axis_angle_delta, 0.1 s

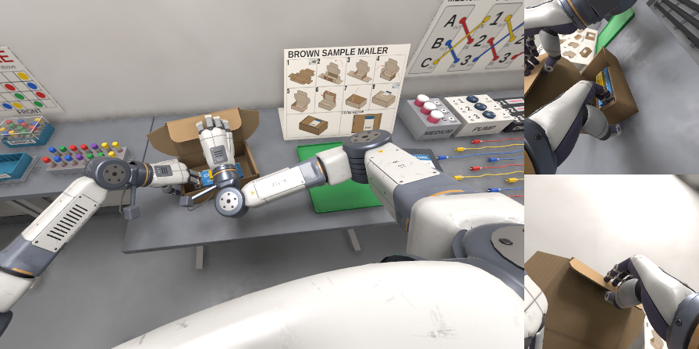R 587 -21 189, 95 0 -32, 32 -1 95, 16, tips 15 35 124, 26 64 127, 3 67 128, -13 61 122, -27 64 109. L 525 84 37, 20 -10 -97, -7 99 -12, 41, tips 15 -19 125, 24 -75 125, 6 -75 125, -10 -39 66, -21 -39 60. Base. Head -19 55. Camera 114 -23 613, 55 -18 -82, -32 -95 0

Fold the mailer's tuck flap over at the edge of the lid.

right position: 1.3 0.0 -2.5; rotation: -0.16 0.98 -0.13 1.7; gripper: 1.8; thumb: 0.0 -0.9 0.0; index: -0.2 0.6 -0.2; middle: 0.1 0.2 -0.3; ring: 0.0 0.8 0.0; little: 0.0 0.9 0.0
left position: -0.1 0.1 -1.0; rotation: 0.30 0.95 -0.09 1.2; gripper: 4.1; thumb: 0.0 0.0 0.0; index: 0.0 0.1 0.0; middle: 0.0 0.0 0.0; ring: 0.1 0.0 0.5; little: 0.0 -0.1 0.0
base: 0.0 0.0 0.0
